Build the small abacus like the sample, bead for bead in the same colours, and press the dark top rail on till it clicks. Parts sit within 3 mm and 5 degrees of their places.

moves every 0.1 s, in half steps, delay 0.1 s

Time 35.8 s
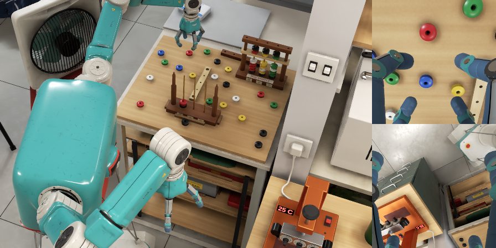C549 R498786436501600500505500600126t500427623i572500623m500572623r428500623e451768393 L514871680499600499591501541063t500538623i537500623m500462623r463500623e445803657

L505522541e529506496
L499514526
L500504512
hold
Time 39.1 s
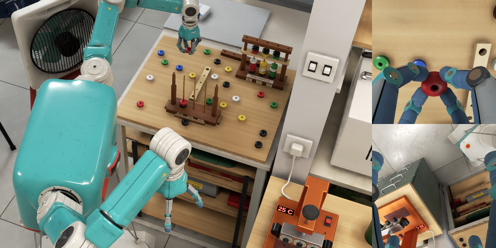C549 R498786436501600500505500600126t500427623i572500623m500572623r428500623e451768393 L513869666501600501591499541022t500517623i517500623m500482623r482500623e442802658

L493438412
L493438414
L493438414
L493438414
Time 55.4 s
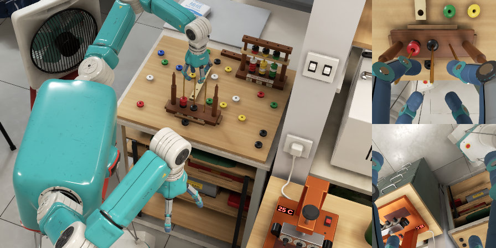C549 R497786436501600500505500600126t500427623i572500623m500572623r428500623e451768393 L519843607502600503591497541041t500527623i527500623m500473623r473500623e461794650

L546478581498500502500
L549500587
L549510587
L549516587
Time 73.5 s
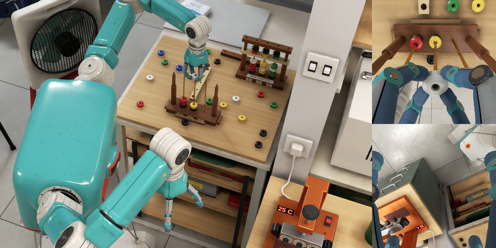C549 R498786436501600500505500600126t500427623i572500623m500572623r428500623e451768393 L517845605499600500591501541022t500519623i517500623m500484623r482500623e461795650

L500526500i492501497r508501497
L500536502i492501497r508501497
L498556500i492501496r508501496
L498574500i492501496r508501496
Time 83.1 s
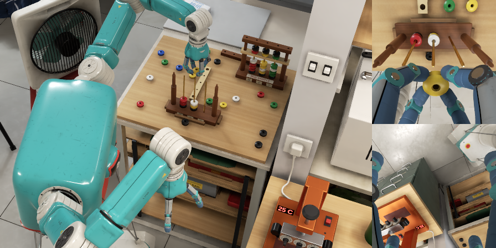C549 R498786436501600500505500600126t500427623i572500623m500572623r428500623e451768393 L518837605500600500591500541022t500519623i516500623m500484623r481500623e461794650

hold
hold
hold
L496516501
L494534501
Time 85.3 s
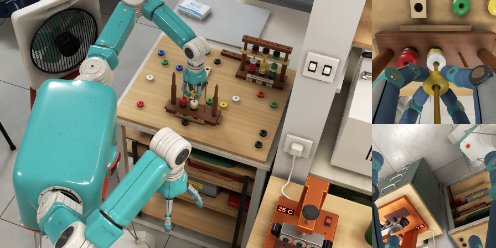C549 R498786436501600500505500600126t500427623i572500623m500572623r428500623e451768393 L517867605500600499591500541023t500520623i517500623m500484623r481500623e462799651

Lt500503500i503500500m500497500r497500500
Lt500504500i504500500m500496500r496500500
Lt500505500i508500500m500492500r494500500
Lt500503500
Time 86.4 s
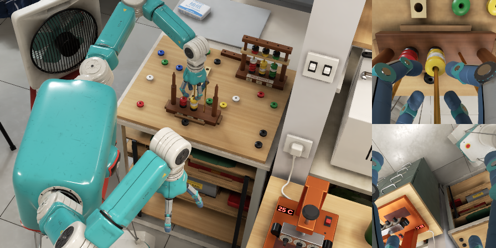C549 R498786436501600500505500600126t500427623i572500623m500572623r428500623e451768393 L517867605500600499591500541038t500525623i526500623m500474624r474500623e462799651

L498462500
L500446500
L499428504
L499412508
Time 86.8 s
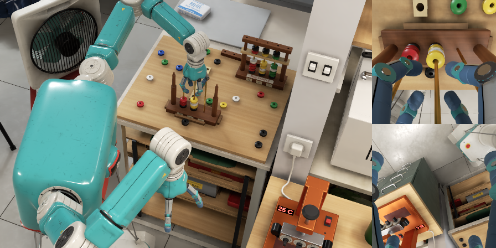C549 R498786436501600500505500600126t500427623i572500623m500572623r428500623e451768393 L517860605500600500591500541038t500525623i526500623m500474624r474500623e461798651

L499412526
L497428552
L497464574
L497506584
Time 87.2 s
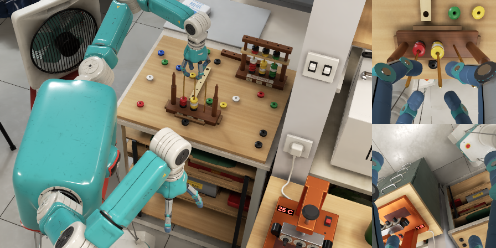C549 R498786436501600500505500600126t500427623i572500623m500572623r428500623e451768393 L517843611500600499591500541038t500525623i526500623m500474624r474500623e457796652

L497540584
L498558576
L497566572502502500500
L497568570
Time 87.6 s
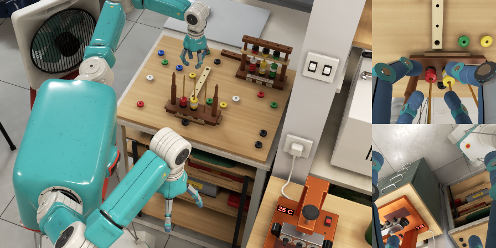C549 R498786436501600500505500600126t500427623i572500623m500572623r428500623e451768393 L517849628500600499591500541038t500525623i526500623m500474624r474500623e449799655

L497570568
L497570568
L496564562
L497554554
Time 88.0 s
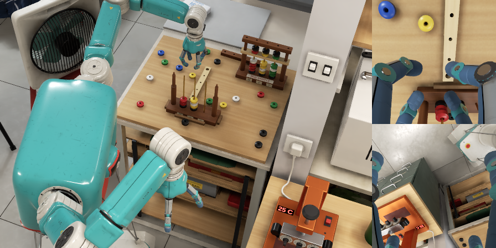C549 R498786436501600500505500600126t500427623i572500623m500572623r428500623e451768393 L517865644500600500592500540038t500525623i526500623m500474624r474500623e446801657

L498542544
L498530532
L497518520
hold
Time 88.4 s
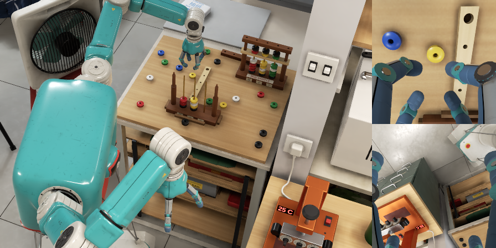C549 R498786436501600500505500600126t500427623i572500623m500572623r428500623e451768393 L517875653500600500592500540038t500525623i526500623m500474624r474500623e446803657

hold
hold
L500514498500498498500
L502534498
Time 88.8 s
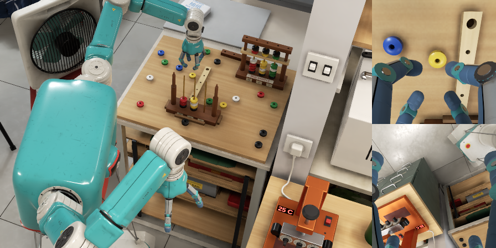C549 R498786436501600500505500600126t500427623i572500623m500572623r428500623e451768393 L516876654500600500592500540038t500525623i526500623m500474624r474500623e446803657

L500546500
L500546500
L500542500
L500534500
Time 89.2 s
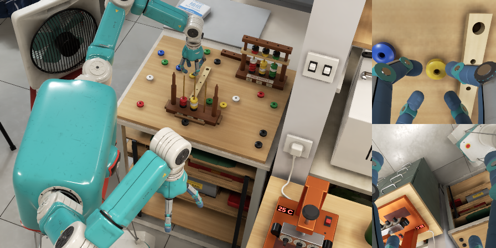C549 R498786436501600500505500600126t500427623i572500623m500572623r428500623e451768393 L517885654500600500591500541038t500525623i526500623m500474624r474500623e449804657

L500522500
L498512500
L498504500
hold
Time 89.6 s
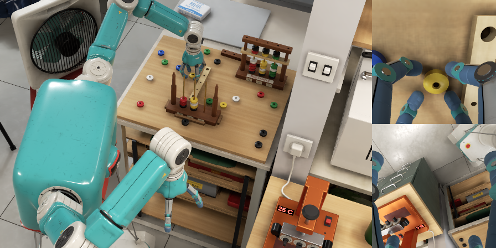C549 R498786436501600500505500600126t500427623i572500623m500572623r428500623e451768393 L517891654500600500591500541038t500525623i526500623m500474624r474500623e451806657

hold
hold
L498498500t500496501i494500500m500506500r506500500
L498500500
L498500500500500502500t500495500m500506500
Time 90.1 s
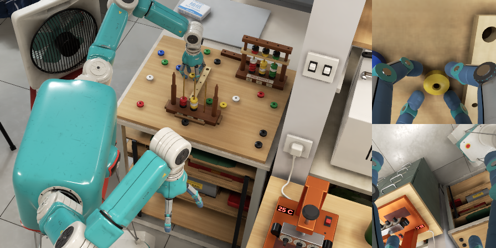C549 R498786436501600500505500600126t500427623i572500623m500572623r428500623e451768393 L517892654501600500591499541035t500524623i524500624m500476624r476500624e451806657

Lt500494500i494500500m500506500r506500500
Lt500494500i494500500m500506500r506500500
Lt500494500i494500500m500506500r506500500
Lt500498499i497500499m500503499r503500499
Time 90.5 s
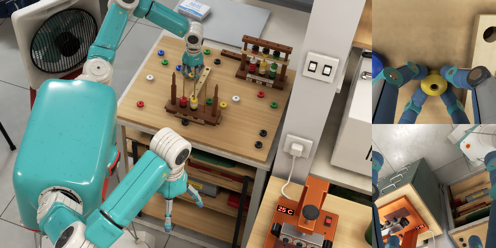C549 R498786436501600500505500600126t500427623i572500623m500572623r428500623e451768393 L517892654500600500591500541024t500518624i518500624m500482624r481500624e452806657

Lt500495497i492500496m500509496r508500496
L498488500t500493496i490500494m500511494r511500494
L499474496i491500495m500510495r510500495
L500456488
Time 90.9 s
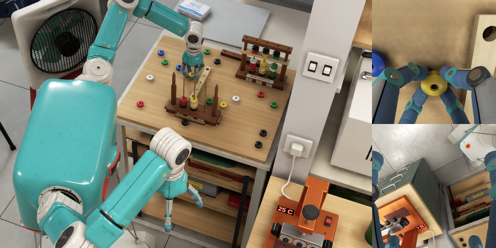C549 R498786436501600500505500600126t500427623i572500623m500572623r428500623e451768393 L517890654500600500591500541022t500518623i517500623m500483624r482500623e451806657

L501442480t500494497r509500496
L500430468
L502420452
L501416442
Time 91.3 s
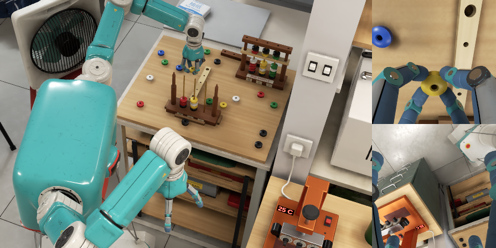C549 R498786436501600500505500600126t500427623i572500623m500572623r428500623e451768393 L517878648500600500591500541022t500518623i517500623m500483624r482500623e448804657

L500416436
L500416434
L500418434
L502418436
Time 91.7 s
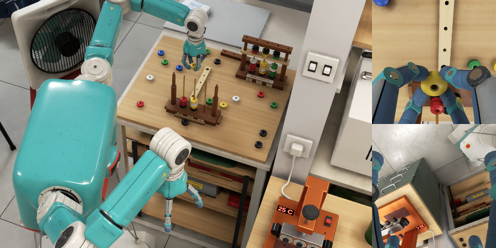C549 R498786436501600500505500600126t500427623i572500623m500572623r428500623e451768393 L517860635500600500591500541022t500518623i517500623m500483624r482500623e447801656

L502420434
L501424428
L499430425e537478482
L501448428
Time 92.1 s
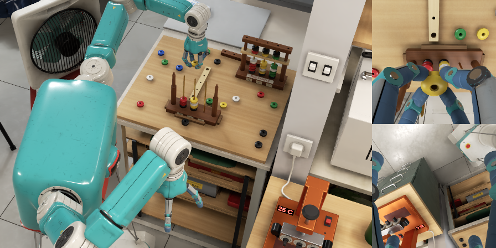C549 R498786436501600500505500600126t500427623i572500623m500572623r428500623e451768393 L518843619500600500591500541022t500518623i517500623m500483624r482500623e453799654

L500466434
L501484448
L501494462
L499498480
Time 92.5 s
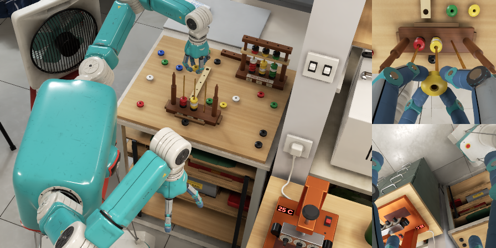C549 R498786436501600500505500600126t500427623i572500623m500572623r428500623e451768393 L518837606500600500591500541022t500518623i517500623m500483624r482500623e460795651

L499498494
hold
hold
hold
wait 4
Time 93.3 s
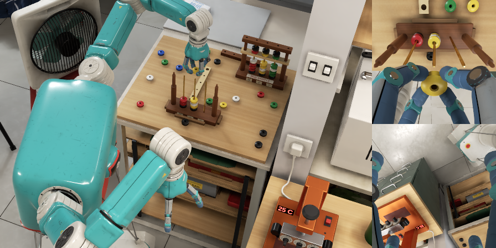C549 R498786436501600500505500600126t500427623i572500623m500572623r428500623e451768393 L518837605500600500591500541022t500518623i517500623m500483624r482500623e462795650

L498520502
L498538502
L498536500
L498524500
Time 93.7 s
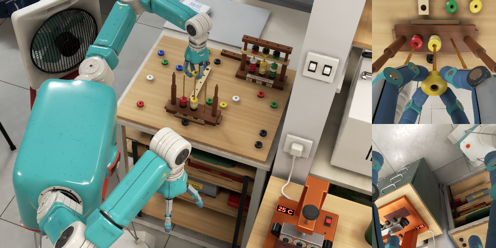C549 R498786436501600500505500600126t500427623i572500623m500572623r428500623e451768393 L518843605500600500591500541022t500518623i517500623m500483624r482500623e461796651

L498518500
L498518500
L498524500i492500497
L498536500
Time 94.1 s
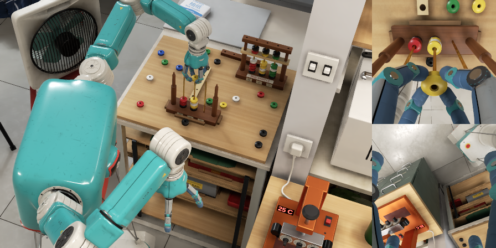C549 R498786436501600500505500600126t500427623i572500623m500572623r428500623e451768393 L518848605500600500591500541022t500518623i517500623m500483624r482500623e461797651

L498558500
L498574500
L500570500
L498554500
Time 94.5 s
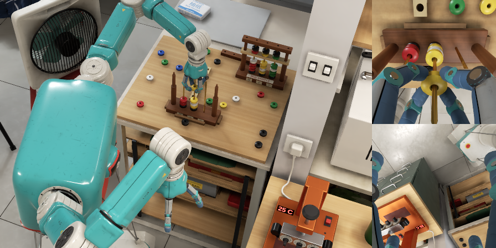C549 R498786436501600500505500600126t500427623i572500623m500572623r428500623e451768393 L518861605499600500591501541022t500518623i518500623m500483624r483500623e462800652

L498528500
hold
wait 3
Lt500496498i494500498m500508497r507500497
Lt500498499i498500499m500503499r502500499
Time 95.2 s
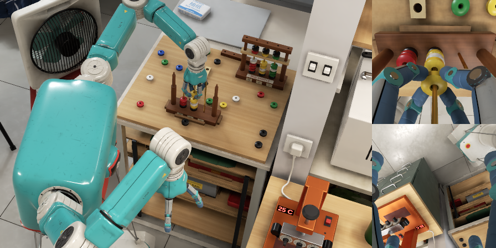C549 R498786436501600500505500600126t500427623i572500623m500572623r428500623e451768393 L518867605500600500591500541022t500518623i518500623m500483624r483500623e463802652

Lt500501500i501500500m500499500r499500500
Lt500502500i502500500m500498500r498500500
Lt500503500i503500500m500497500r497500500
Lt500504500i504500500m500496500r496500500
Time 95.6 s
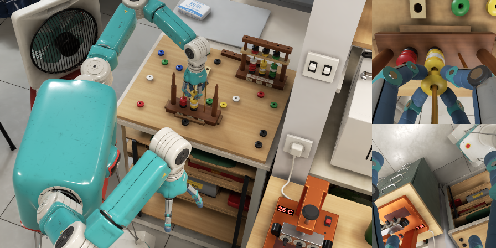C549 R498786436501600500505500600126t500427623i572500623m500572623r428500623e451768393 L518867605500600500591500541025t500519623i519500623m500481624r481500624e463802652

Lt500511500i511500500m500488500r488500500
Lt500517500i517500500m500482500r483500500
Lt500514500
Lm500490499
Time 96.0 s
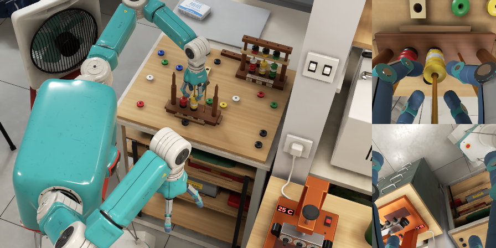C549 R498786436501600500505500600126t500427623i572500623m500572623r428500623e451768393 L518867605500600500591500541044t500529623i528500624m500472624r472500624e463802652

hold
hold
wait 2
L498496500
L500484500
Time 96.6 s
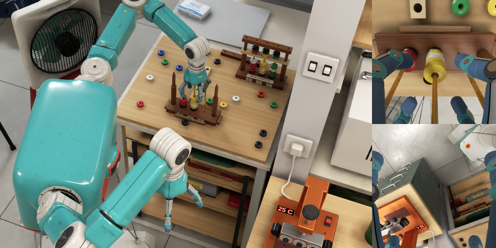C549 R498786436501600500505500600126t500427623i572500623m500572623r428500623e451768393 L518867605500600500591500541062t500538623i537500623m500462623r462500624e463802652

L500470500
L500450500e492482497
L498432500
L498410500
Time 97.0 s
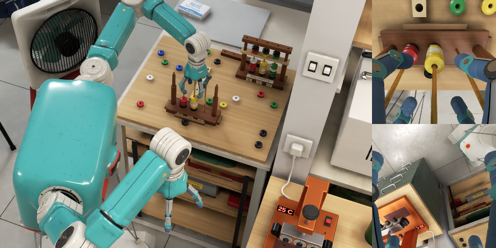C549 R498786436501600500505500600126t500427623i572500623m500572623r428500623e451768393 L518859605500600500591500541062t500538623i538500623m500462623r462500624e462800652

L502400498
L526406485
L550424468
L570448455
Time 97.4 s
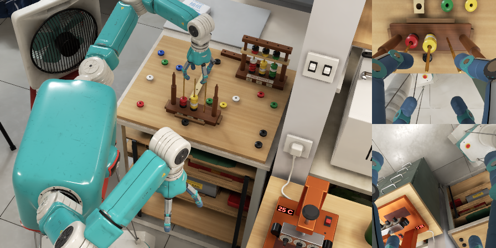C549 R497786436501600500505500600126t500427623i572500623m500572623r428500623e451768393 L521840603500600500591500541062t500538623i538500623m500462623r462500624e464796649

L582468446
L588484443e581486434
L590496441
L586514442
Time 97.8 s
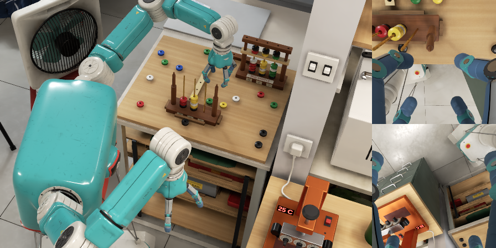C549 R498786436501600500505500600126t500427623i572500623m500572623r428500623e451768393 L539834591499600500591501541062t500538623i538500623m500462623r462500624e481792637

L579536450500502498500
L568558456
L559574461500500498500
L555582465
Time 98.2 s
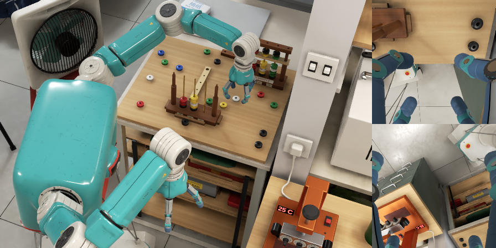C549 R498786436501600500505500600126t500427623i572500623m500572623r428500623e451768393 L556844580499600500592501540062t500538623i538500623m500462623r462500624e495796623

L553582466
L553582464
L553582464500500498500
L546572470
